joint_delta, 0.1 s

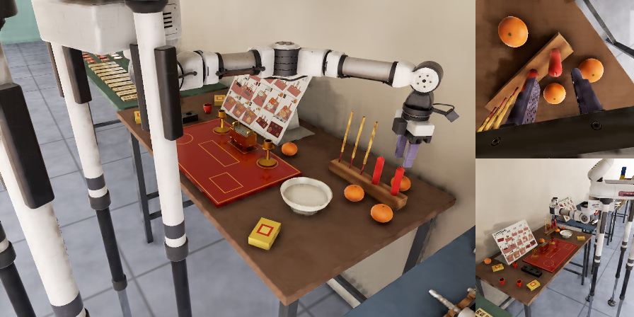R joints 21 89 88 65 92 91 -36, 626 -515 153, 0 0 -100, -77 -64 0, 42. Torso joints 680. Base. Camera -311 -653 631, 69 52 -50, 60 -80 1

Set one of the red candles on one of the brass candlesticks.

R501480514498513479501500 B500500500
